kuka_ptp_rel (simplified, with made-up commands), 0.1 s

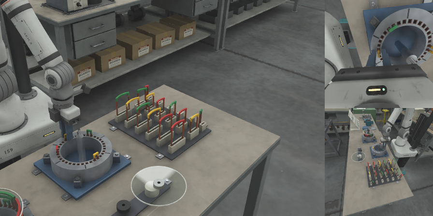R joints -22 3 144 0 33 -74, 330 107 939, -1 -1 -100, 100 10 -1, 17. Torso joints 485. Camera 1246 -345 1675, -60 59 -54, 68 73 3

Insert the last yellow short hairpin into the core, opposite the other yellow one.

PTP_REL {A1 -0.02, A2 0.15, A3 -0.10, A4 -0.01, A5 -0.01, A6 0.03}
GRIP(20.2)
